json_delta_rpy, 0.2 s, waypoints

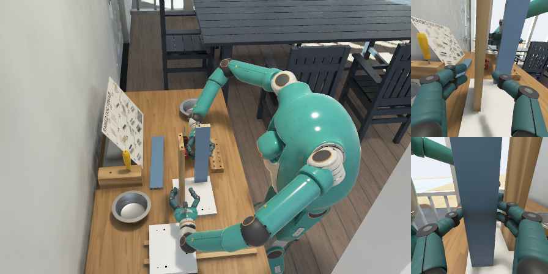R 411 -81 189, -2 100 0, 100 2 1, 53, tips 0 -35 145, 12 35 146, -12 35 146. L 503 69 131, 3 -100 0, -100 -3 0, 45, tips 0 32 146, 12 -31 147, -12 -30 147. Base. Camera 561 966 1283, -11 -72 -68, -99 12 4

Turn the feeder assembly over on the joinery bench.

{"right": {"position": {"x": 0.1, "y": 0.1, "z": -0.4}, "rotation": {"roll": -0.1, "pitch": 0.1, "yaw": -0.1}, "grip": 0.30, "thumb": {"thumb_x": 0.0, "thumb_y": 39.6, "thumb_z": -16.4}, "index": {"index_x": 0.0, "index_y": -33.1, "index_z": -10.0}, "middle": {"middle_x": 0.0, "middle_y": -32.6, "middle_z": -9.9}}, "left": {"position": {"x": 0.2, "y": -27.6, "z": -1.1}, "rotation": {"roll": 0.3, "pitch": 0.3, "yaw": 0.0}, "thumb": {"thumb_x": 0.0, "thumb_y": -0.5, "thumb_z": 0.4}, "index": {"index_x": 0.0, "index_y": -0.1, "index_z": 0.4}, "middle": {"middle_x": 0.0, "middle_y": -0.3, "middle_z": 0.1}}, "base": {"forward": 0.1, "left": -0.1, "turn_left": 0.0}}
